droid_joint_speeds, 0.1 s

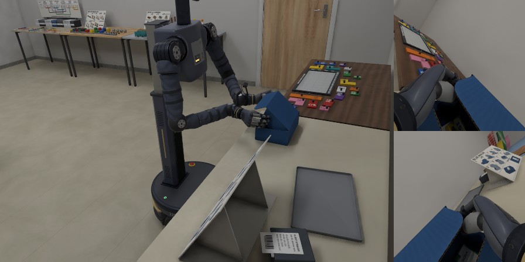R joints 7 13 -56 97 -77 -80 166, 515 -88 872, 97 20 -13, 22 -96 19, 0, tips 17 39 124, 23 53 126, 4 50 125, -12 47 121, -27 48 110. L joints 13 28 -61 103 -67 -79 173, 526 146 872, 95 -28 -12, -30 -93 -19, 0, tips 16 -41 124, 22 -55 126, 4 -52 125, -12 -49 120, -27 -49 108. Torso joints 699. Base. Camera 803 -1411 1543, -40 78 -48, 90 43 -6

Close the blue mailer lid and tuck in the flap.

[0.00, 0.00, 0.00, 0.01, 0.00, 0.00, 0.00, 1.00, 0.000, 0.000, 0.000, 0.000, 0.000, 0.000, 0.000, 0.000, 0.000, 0.000, 0.000, 0.000, 0.000, 0.000, 0.000, 0.00, 0.00, 0.00, 0.01, 0.00, 0.00, 0.00, 1.00, 0.000, 0.000, 0.000, 0.000, 0.000, 0.000, 0.000, 0.000, 0.000, 0.000, 0.000, 0.000, 0.000, 0.000, 0.000, -0.001, 0.000, 0.000, 0.00]
